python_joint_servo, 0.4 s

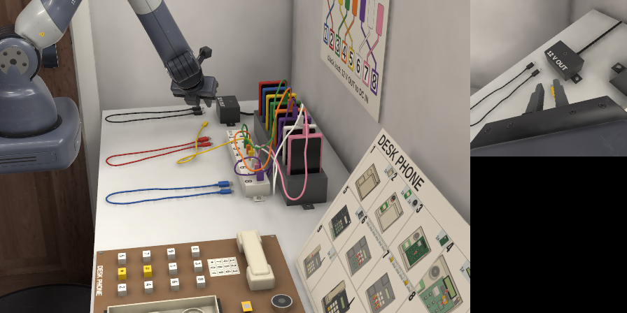R joints -3 49 105 89 39 -143, 496 168 873, 29 65 -70, 92 -40 0, 21. Torso joints 532. Base. Camera 312 -1496 1535, 14 88 -44, 99 -17 -1
arm.servo_j([-0.060, 0.860, 1.840, 1.560, 0.687, -2.498])
arm.gripper.move(0.021)
torso.move(0.532)
base.move(0.000, 0.000, 0.000)

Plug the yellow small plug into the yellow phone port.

arm.servo_j([-0.061, 0.959, 1.824, 1.677, 0.686, -2.641])
